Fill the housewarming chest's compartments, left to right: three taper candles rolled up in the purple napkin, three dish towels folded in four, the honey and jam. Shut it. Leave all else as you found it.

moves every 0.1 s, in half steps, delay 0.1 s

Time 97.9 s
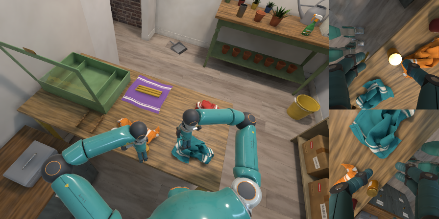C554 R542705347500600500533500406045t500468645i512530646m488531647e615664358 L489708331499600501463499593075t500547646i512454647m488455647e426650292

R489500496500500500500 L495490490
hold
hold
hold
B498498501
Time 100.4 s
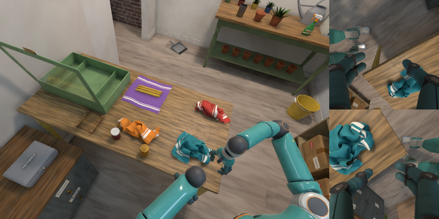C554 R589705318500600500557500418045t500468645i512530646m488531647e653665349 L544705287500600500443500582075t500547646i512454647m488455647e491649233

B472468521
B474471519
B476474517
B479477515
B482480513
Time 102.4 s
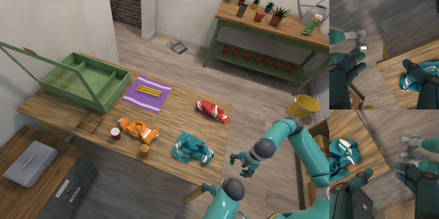C554 R615705317500600500568500427045t500468645i512530646m488531647e674665356 L574705279500600500432500573075t500547646i512454647m488455647e531649217

B502476511
B502474512
B502472512
B503471513
B503469514
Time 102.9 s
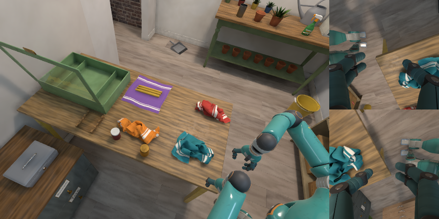C554 R620705325500600500571500430045t500468645i512530646m488531647e678665366 L581705286500600500429500570075t500547646i512454647m488455647e540649222

B503467515
B503466516
B504465516
B504464516
B504463517
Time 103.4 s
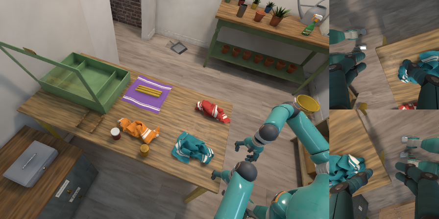C554 R626705336500600500575500434045t500468645i512530646m488531647e681665380 L590705295500600500425500566075t500547646i512454647m488455647e552649228

B503462518
B503461518
B504460518
B504460518
B504459518
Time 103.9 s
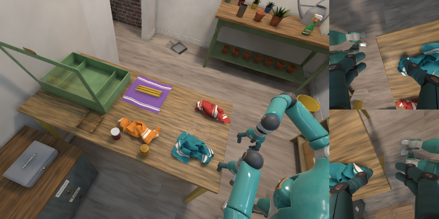C554 R633705349500600500579500439045t500468645i512530646m488531647e685665397 L599705305500600500421500561075t500547646i512454647m488455647e566649237

B504459519
B504459519
B504460519
B504460518
B504459518
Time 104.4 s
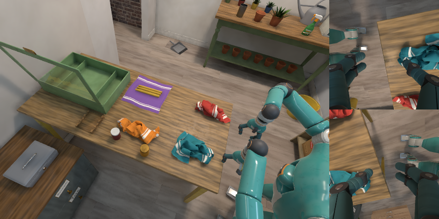C554 R638705363500600500583500445045t500468645i512530646m488531647e687665414 L608705317500600500416500555075t500547646i512454647m488455647e580649246

B504460518
B504461518
B503462518
B503462517
B504463517
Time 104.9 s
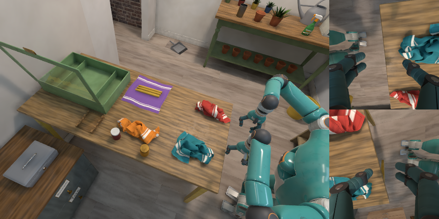C554 R643705377500600500587500451045t500468645i512530646m488531647e688665432 L616705330500600500413500549075t500547646i512454647m488455647e592649257

B504464516
B503465516
B503467515
B503468515
B503470514
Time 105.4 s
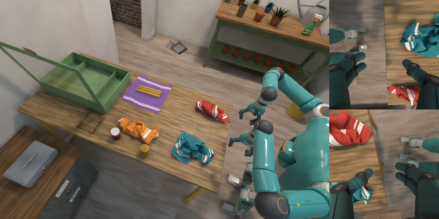C554 R647705390500600500590500456045t500468645i512530646m488531647e688665447 L622705341500600500410500544075t500547646i512454647m488455647e603649267

B502472513
B502473512
B502475511
B502477510
B502479509
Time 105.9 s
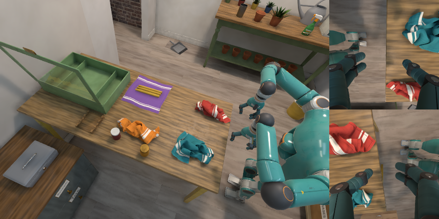C554 R649705400500600500592500460045t500468645i512530646m488531647e688665460 L627705350500600500408500540075t500547646i512454647m488455647e611649275

B502481509
B502483508
B501486507
B501488505
B501490504
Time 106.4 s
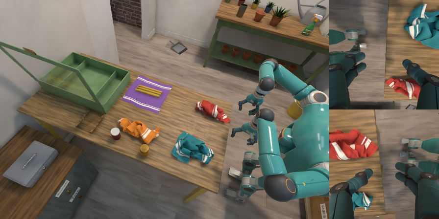C554 R650705407500600500593500463045t500468645i512530646m488531647e687665468 L629705356500600500407500537075t500547646i512454647m488455647e616649281

B501492504
B500494503
hold
hold
B500498501
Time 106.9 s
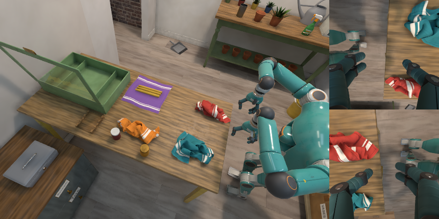C554 R650705409500600500593500464045t500468645i512530646m488531647e687665471 L630705358500600500407500536075t500547646i512454647m488455647e618649283

B500496503
B500493505
B499490507
B499488508
B499486510
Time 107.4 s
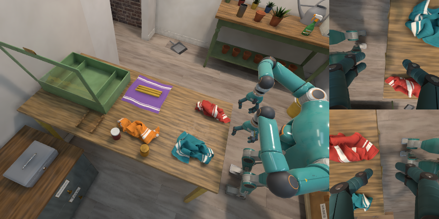C554 R650705410500600500594500465045t500468645i512530646m488531647e686665472 L631705359500600500406500535075t500547646i512454647m488455647e620649284

B499483512
B498481513
B498479514
B498477516
B498475518
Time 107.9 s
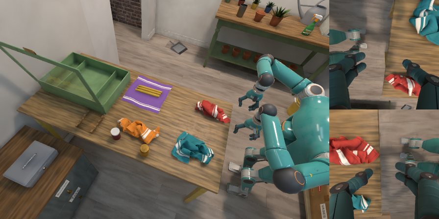C554 R652705415500600500595500470045t500468645i512530646m488531647e685665479 L635705363500600500405500530075t500547646i512454647m488455647e627649288

B498473519
B498471520
B498469522
B498468523
B497466523
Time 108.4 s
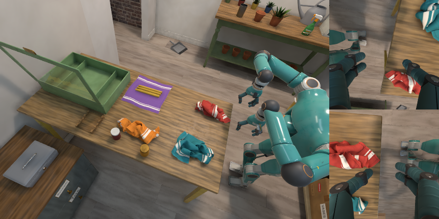C554 R653705423500600500597500477045t500468645i512530646m488531647e681665488 L640705369500600500403500523075t500547646i512454647m488455647e638649294

B497465524
B497464525
B498463526
B498462527
B497461528
